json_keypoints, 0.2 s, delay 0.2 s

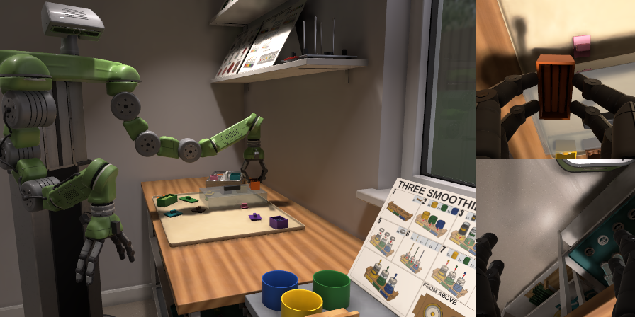R 400 -229 37, 0 0 -100, 0 100 0, 126, tips 18 -74 147, 18 74 147, -18 74 147, -18 -74 147. L 463 570 124, 0 0 -100, -84 -54 0, 35, tips 19 25 146, 18 -26 146, -18 -26 146, -18 25 146. Base. Camera 1152 -887 480, -46 87 -16, 89 46 -1
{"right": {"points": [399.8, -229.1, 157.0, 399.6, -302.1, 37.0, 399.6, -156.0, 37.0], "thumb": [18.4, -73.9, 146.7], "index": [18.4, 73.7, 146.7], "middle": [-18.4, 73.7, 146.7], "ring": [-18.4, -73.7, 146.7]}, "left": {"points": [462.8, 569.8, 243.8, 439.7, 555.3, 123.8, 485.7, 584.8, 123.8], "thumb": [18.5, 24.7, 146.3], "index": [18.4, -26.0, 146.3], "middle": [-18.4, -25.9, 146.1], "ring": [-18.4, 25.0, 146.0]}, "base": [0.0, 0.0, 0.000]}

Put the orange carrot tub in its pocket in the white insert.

{"right": {"points": [400.0, -228.9, 157.1, 399.7, -301.8, 37.0, 399.8, -155.7, 37.2]}, "left": {"points": [393.7, 636.4, 257.7, 374.3, 626.1, 138.0, 409.4, 644.8, 137.4], "thumb": [18.5, 12.6, 142.6], "index": [18.4, -8.9, 141.4], "middle": [-18.4, -10.6, 141.5], "ring": [-18.4, 8.9, 141.0]}}
